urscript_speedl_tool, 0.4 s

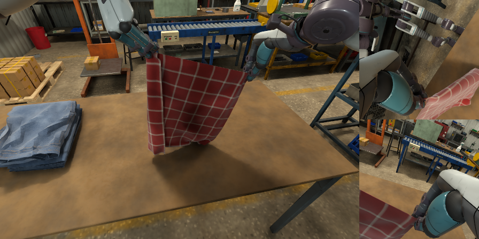R 220 252 508, -19 97 15, 2 -15 99, 0, tips 17 49 153, 30 58 153, 3 60 153. L -77 154 444, 49 79 36, -15 -33 93, 0, tips 19 -52 153, 31 -62 155, 6 -54 151. Base. Head -12 41. Camera 593, 0 66 75, 100 0 0

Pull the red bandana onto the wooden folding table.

speedl(in_tool([0.026, 0.032, -0.155, -0.03, -0.18, -0.34]), a=5) # right
rq_move(255) # right
set_thumb([0.000, 0.000, 0.000]) # right
set_index([0.000, 0.000, 0.000]) # right
set_middle([0.000, 0.000, 0.000]) # right
speedl(in_tool([0.043, 0.007, -0.031, 0.02, -0.05, 0.03]), a=5) # left
rq_move(255) # left
set_thumb([0.000, 0.000, 0.000]) # left
set_index([0.000, 0.000, 0.000]) # left
set_middle([0.000, 0.000, 0.000]) # left
set_base([0.000, 0.000, 0.000])
set_head([0.00, 0.00])
